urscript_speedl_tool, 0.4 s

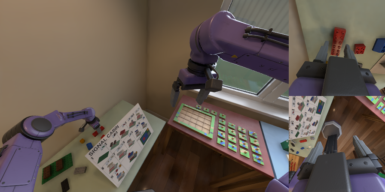R 158 251 261, 0 100 0, 99 0 11, 94. L -391 731 423, 0 100 0, 82 0 -58, 49. Base. Camera 769, 0 65 76, 100 0 0

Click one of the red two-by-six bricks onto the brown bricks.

speedl(in_tool([0.000, 0.000, 0.000, 0.00, 0.00, 0.00]), a=5) # right
rq_move(0) # right
speedl(in_tool([0.001, -0.001, 0.024, 0.00, 0.00, 0.00]), a=5) # left
rq_move(121) # left
set_base([0.000, 0.000, 0.000])
